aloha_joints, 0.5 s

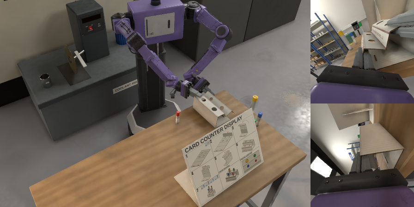R joints 99 -3 33 87 -42 77 -138, 619 78 971, 86 51 1, 1 -1 -100, 6. L joints 86 24 46 100 -49 120 57, 595 171 936, 96 27 0, 22 -78 -59, 6. Torso joints 800. Base. Camera 1745 -530 2127, -69 21 -69, 30 95 -2
[1.493, 0.420, 0.802, 1.739, -0.863, 2.086, 1.003, 0.07, 1.733, -0.059, 0.581, 1.510, -0.729, 1.345, -2.408, 0.07, 0.800, 0.000, 0.000, 0.000]

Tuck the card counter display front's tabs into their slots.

[1.374, 0.409, 0.920, 1.657, -0.918, 2.050, 1.390, 0.00, 1.715, -0.068, 0.587, 1.495, -0.723, 1.344, -2.403, 0.00, 0.799, 0.000, 0.000, 0.000]
